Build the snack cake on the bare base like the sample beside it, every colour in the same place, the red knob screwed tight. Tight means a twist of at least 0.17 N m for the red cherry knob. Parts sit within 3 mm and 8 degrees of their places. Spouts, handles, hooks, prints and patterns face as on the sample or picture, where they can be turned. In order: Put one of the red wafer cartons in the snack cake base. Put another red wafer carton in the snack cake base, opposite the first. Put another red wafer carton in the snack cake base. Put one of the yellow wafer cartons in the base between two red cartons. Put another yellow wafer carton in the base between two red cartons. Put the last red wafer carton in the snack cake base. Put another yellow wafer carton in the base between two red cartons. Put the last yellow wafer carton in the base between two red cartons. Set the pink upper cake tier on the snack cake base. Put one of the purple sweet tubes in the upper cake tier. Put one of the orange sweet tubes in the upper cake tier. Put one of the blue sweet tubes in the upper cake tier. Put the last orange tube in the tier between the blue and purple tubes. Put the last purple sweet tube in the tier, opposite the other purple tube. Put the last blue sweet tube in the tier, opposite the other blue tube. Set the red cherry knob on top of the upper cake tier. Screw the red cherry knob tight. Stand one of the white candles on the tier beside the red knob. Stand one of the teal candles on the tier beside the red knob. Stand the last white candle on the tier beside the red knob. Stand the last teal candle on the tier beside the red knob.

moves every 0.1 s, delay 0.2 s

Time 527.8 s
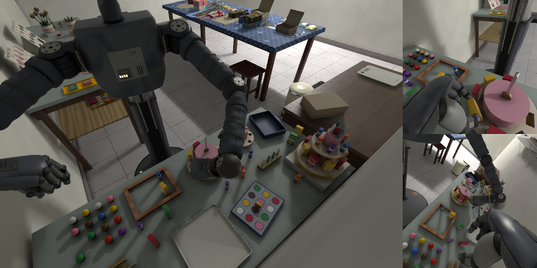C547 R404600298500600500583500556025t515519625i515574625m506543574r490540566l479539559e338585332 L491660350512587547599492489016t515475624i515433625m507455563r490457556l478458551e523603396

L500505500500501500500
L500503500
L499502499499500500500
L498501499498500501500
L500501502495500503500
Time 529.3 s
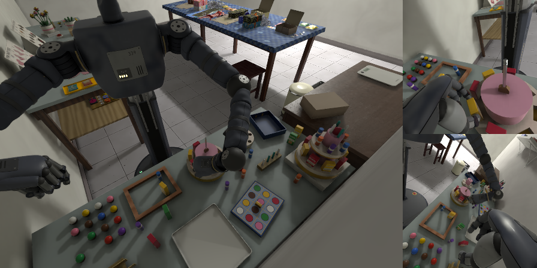C547 R404600298500600500583500556025t515519625i515574625m506543574r490540566l479539559e337585333 L492664351504594534599500489016t515475624i515434625m507455563r490457556l478458551e528605404

L500505500t500491498i501508498
L499504499t500497500i500503500
Lt500501500i500499500
Lt500502500i500498500
L500499501t500503500i500497500
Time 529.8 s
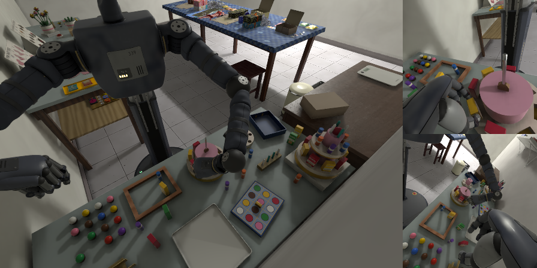C547 R404600298500600500583500556025t515519625i515574625m506543574r490540566l479539559e337585333 L492666351504594534599500489016t515475624i515433625m507455563r490457556l478458551e527606403

L500495500t500503500
L500488500499500500500
L500478500498499500500i500497500m500501505r500502504l500501502
L501468501496499501500t500501500m500502507l500502505
L501460500492499501500i500497500m500502508r500502507l500501504
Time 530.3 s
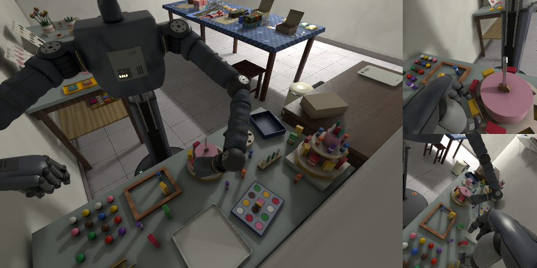C547 R404600298500600500583500556025t515519625i515574625m506543574r490540566l479539559e337585332 L492663351504594533599500489022t515479624i515429625m507455563r490457556l478459551e529604405

L502455498489498501500m500500506r500500504e518481515
L503456494488497501500m500499504r500500504l501500502e516479513
L504461489488497501500r500500502
L505474484490498501500r500500502l500500502
L506488481493498500500m500500501r500500502l500500502
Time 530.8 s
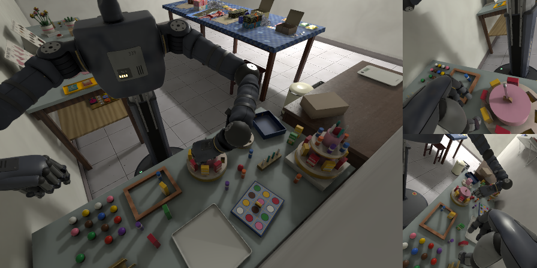C547 R404599298500600500583500556025t515519625i515574625m506543574r490540566l479539559e337585332 L493640349501599515600500493024t515480624i515426625m507457573r490459563l478460556e538595411

L507499478494498500500
L507505478494499500500r500501501
L505509485495500500500l500501501
L503509493497500500500
L500506498
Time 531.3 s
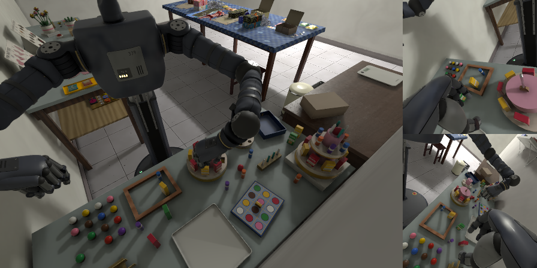C547 R404600298500600500583500556025t515519625i515574625m506543574r490540566l479539559e337585332 L496637337500600502600500496024t515480624i515426625m507457574r490460566l478460559e536595408

Ll501500500
L500500500
hold
hold
B500500503
B500500509
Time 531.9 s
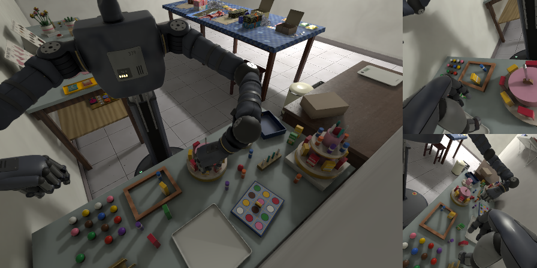C547 R404600298500600500583500556025t515519625i515574625m506543574r490540566l479539559e337585333 L496639336500600500600500496024t515480624i515426625m507457574r490460566l479461559e535595407

B500500515
B500500521
L501500501499499500500 B500500527
L501500501 B500500533
R501500501 L501500501500500500500 B500500539
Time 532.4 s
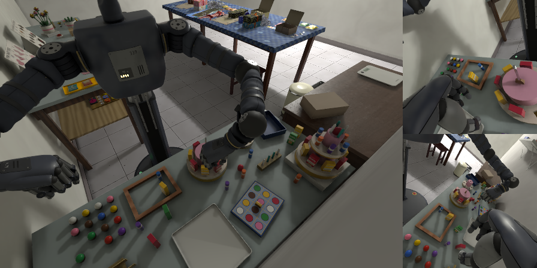C547 R413600298500600500579500561025t515519625i515574625m506543574r490540566l479539559e345585328 L503639341500600500600500503024t515480624i515426625m507457574r490460566l479461559e538595416

B500500544
B500500549
R501499500 B500500553
B500500557
L501500501 B500500562
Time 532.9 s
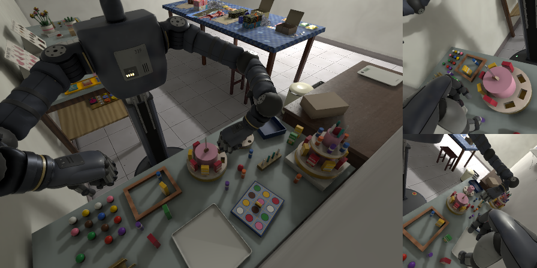C547 R440600301500600500567500574025t515519625i515574625m506543574r490540566l479539559e367585318 L520639360500600500598500521024t515480624i515426625m507457574r490460566l479461559e541595439

B500500566
R501500501 L500500501 B500500570
B500500573
B500500575
B500500577
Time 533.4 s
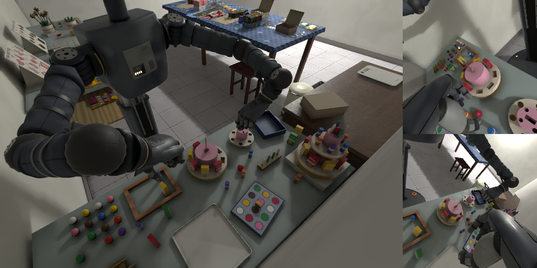C547 R473600311500600500548500588025t515519625i515574625m506543574r490540566l479539559e394585312 L538639387500600500590500543024t515480624i515426625m507457574r490460566l479461559e540595466

B500500580
B500500582
B500500583
B500500583
B500500583
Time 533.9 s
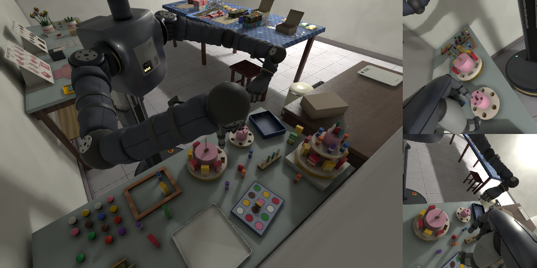C547 R515600340500600500516500599025t515519625i515574625m506543574r490540566l479539559e444585315 L550639433500600500571500570024t515480624i515426625m507457574r490460566l479461559e525596511

L499499501 B500500583
B500500583
B500500581
B500500579
B500500578
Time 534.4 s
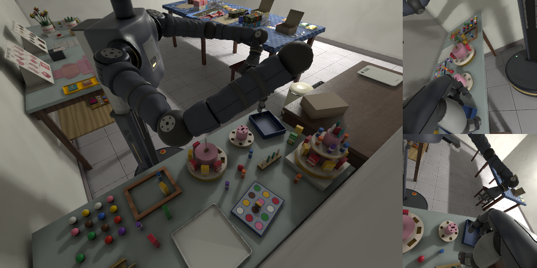C547 R541600374500600500487500599025t515519625i515574625m506543574r490540566l479539559e477585328 L548639474500600500548500588024t515480624i515426625m507457574r490460566l479461559e504595538

B500500575
B500500572
L500500499 B500500569
B500500565
B500500561
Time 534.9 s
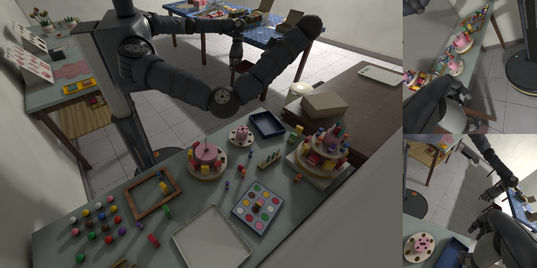C547 R557600419500600500457500590025t515519625i515574625m506543574r490540566l479539559e513585358 L533639516500600500518500598024t515480624i515426625m507457574r490460566l479461559e467596565

B500500556
B500500552
B500500547
B500500542
R500500498 B500500536
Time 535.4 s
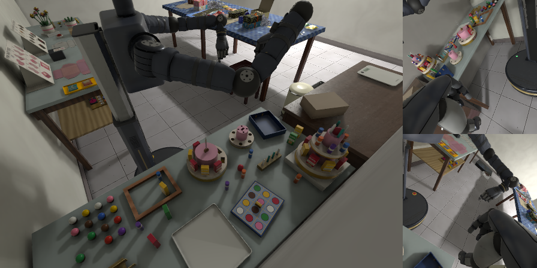C547 R560600451500600500438500579025t515519625i515574625m506543574r490540566l479539559e530585382 L515639540500600500497500600024t515480624i515426625m507457574r490460566l479461559e441596574

B500500531
L501500499 B500500525
B500500519
B500500513
R500500498 L501499499 B500500507
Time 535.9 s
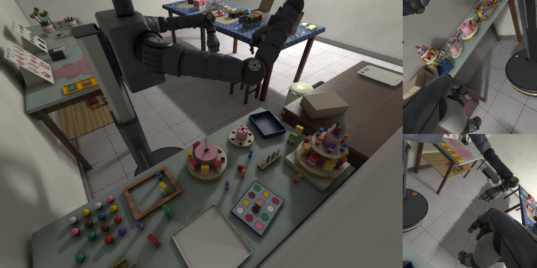C547 R558600467500600500430500571025t515519625i515574625m506543574r490540566l479539559e536585396 L504639551500600500485500599024t515480624i515426625m507457574r490460566l479461559e427596577

B502500502
B510500500
B521500499
L502502502 B532500499
B541500499
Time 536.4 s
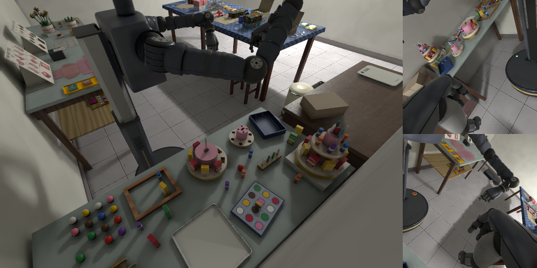C547 R561599470501600500429500570025t515519625i515574625m506543574r490540566l479539559e541585399 L506638554501600500484500599024t515480624i515426625m507457574r490460566l479461559e429595579

R503502503 B550500499
B556500499
B559500499
B561500499
B560500499
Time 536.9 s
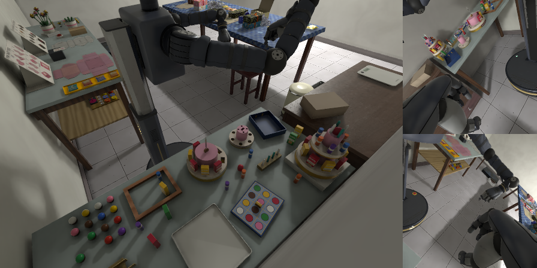C547 R582599484500600500429500571025t515519625i515574625m506543574r490540566l479539559e559585411 L528639568500600500484500599024t515480624i515426625m507457574r490460566l479461559e447596591

B557500499
B552500499
B545500499
B536500500
B526500500
